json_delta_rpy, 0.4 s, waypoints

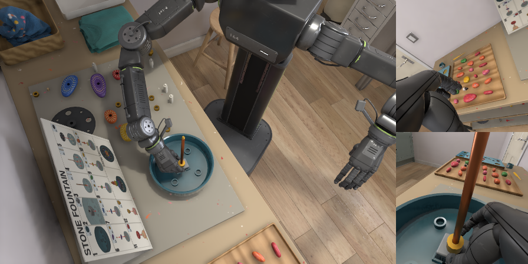R 530 3 58, -41 27 -87, 55 83 0, 19, tips 13 17 104, 13 61 106, 5 36 61, -8 33 53, -18 33 49. L 379 424 325, 0 0 -100, -100 0 0, 81, tips 13 10 103, 18 -89 104, 3 -90 105, -11 -90 102, -24 -88 86. Base. Camera 884 227 1068, -43 -21 -88, -55 83 7

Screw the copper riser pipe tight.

{"right": {"position": {"x": -2.4, "y": 2.1, "z": 1.7}, "rotation": {"roll": 1.6, "pitch": 0.3, "yaw": 21.7}, "grip": 0.12, "thumb": {"thumb_x": -0.6, "thumb_y": 3.1, "thumb_z": 0.0}, "index": {"index_x": 0.0, "index_y": -11.3, "index_z": 0.1}, "middle": {"middle_x": 0.0, "middle_y": 0.3, "middle_z": 0.0}, "ring": {"ring_x": 0.0, "ring_y": 0.1, "ring_z": 2.3}, "little": {"little_x": 0.4, "little_y": 0.1, "little_z": 0.4}}, "left": {"position": {"x": 0.3, "y": 1.2, "z": -0.8}}}
